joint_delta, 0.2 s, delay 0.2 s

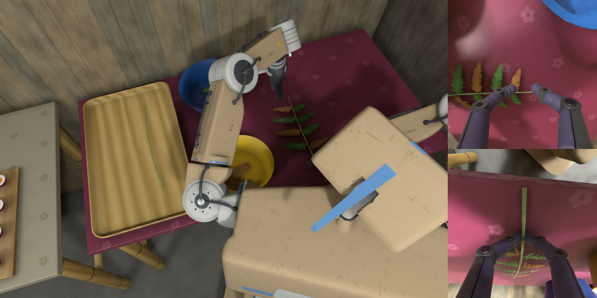R joints 121 -8 -110 120 -59 -14 94, 339 7 17, 35 23 -91, -54 84 0, 0, tips 0 -7 146, 0 9 146. L joints 122 3 -133 55 -64 46 -10, 535 183 95, 3 -9 -100, 90 44 -1, 23, tips 0 23 145, 0 -17 145. Torso joints 328. Base. Camera -167 151 949, 46 16 -88, 23 -97 -6

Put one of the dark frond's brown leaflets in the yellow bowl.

Rt500506497i500489495 L469456483476548520443505t500501501i500495501 B500500500
